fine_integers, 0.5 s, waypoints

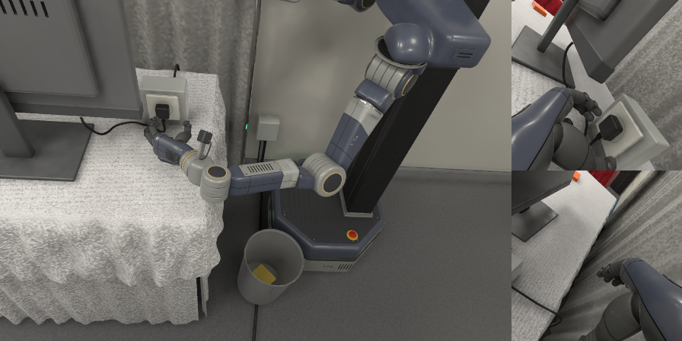R 590 -46 1216, 0 0 -100, 100 0 0, 96, tips 15 -12 123, 21 106 124, 4 106 125, -13 107 122, -28 104 102. L 621 255 914, 6 -98 -18, -100 -5 -5, 61, tips 15 -9 124, 24 -84 125, 6 -84 126, -10 -42 63, -22 -40 57. Camera 479 971 1617, -8 -63 -77, -100 2 10
59006,-4632,121572,-22220,-22205,62,9600,1495,-1203,12307,2111,10564,12424,395,10633,12533,-1254,10668,12163,-2814,10436,10223,62087,25478,91399,13639,-13461,11898,6057,1517,-856,12436,2369,-8401,12547,635,-8426,12571,-1010,-4168,6330,-2184,-3997,5747

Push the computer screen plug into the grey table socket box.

58943,-4664,121609,-22221,-22209,29,9600,1492,-1200,12307,2113,10562,12425,393,10631,12533,-1256,10666,12164,-2815,10434,10224,57138,28117,93027,13608,-13472,11877,6005,1517,-964,12437,2375,-8410,12546,631,-8443,12574,-977,-4026,6544,-2169,-3967,5913
